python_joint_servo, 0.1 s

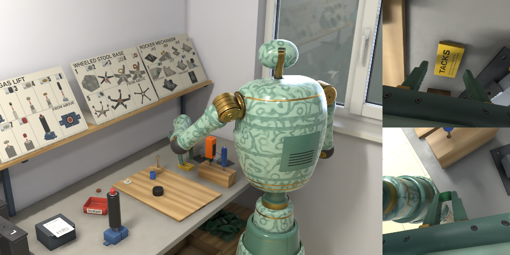R joints 5 16 -38 127 79 -117 -8, 249 -15 109, -10 52 -85, 98 17 -1, 20. L joints 38 31 -39 81 89 -117 -86, 467 262 50, -10 -7 -99, 46 -89 1, 70. Torso joints 369. Base. Camera -1556 1062 1164, 85 -35 -39, -38 -93 0
right.servo_j([0.086, 0.288, -0.666, 2.223, 1.384, -2.048, -0.135])
right.gripper.move(0.020)
left.servo_j([0.667, 0.548, -0.680, 1.416, 1.546, -2.048, -1.501])
left.gripper.move(0.070)
torso.move(0.369)
base.move(0.000, 0.000, 0.000)

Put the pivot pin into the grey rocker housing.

right.servo_j([0.086, 0.288, -0.666, 2.224, 1.384, -2.048, -0.134])
right.gripper.move(0.010)
left.servo_j([0.657, 0.511, -0.679, 1.329, 1.463, -1.963, -1.581])
